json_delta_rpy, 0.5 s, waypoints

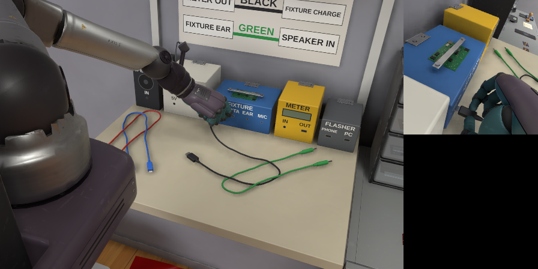R 624 -94 27, 37 -5 -93, -5 -100 4, 2, tips 18 34 106, 18 58 108, 6 45 62, -10 43 55, -22 42 51. Base. Camera -256 -306 579, 80 23 -55, 28 -96 1

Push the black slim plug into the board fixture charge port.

{"arm": {"position": {"x": 4.0, "y": 0.7, "z": -0.5}, "rotation": {"roll": -0.1, "pitch": 0.1, "yaw": -0.6}, "grip": 0.00, "thumb": {"thumb_x": 1.9, "thumb_y": 11.0, "thumb_z": -5.5}, "index": {"index_x": 3.0, "index_y": -12.5, "index_z": -7.5}, "middle": {"middle_x": 0.0, "middle_y": 0.0, "middle_z": -0.1}, "ring": {"ring_x": -0.1, "ring_y": 0.2, "ring_z": -0.2}, "little": {"little_x": 0.4, "little_y": -0.3, "little_z": 0.3}}}
